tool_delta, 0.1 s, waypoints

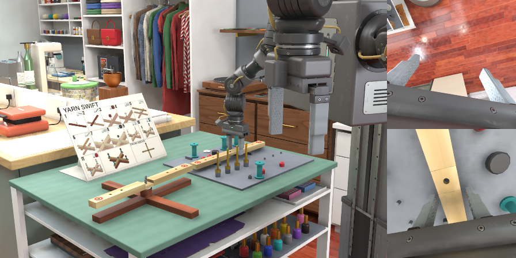R 169 562 1884, 0 100 0, -71 0 70, 51. L 149 179 674, 0 100 0, 30 0 -95, 110. Base. Camera 600, 0 24 97, 100 1 0

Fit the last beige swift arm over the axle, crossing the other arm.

R500500502500500500500 L500501500 B501500500
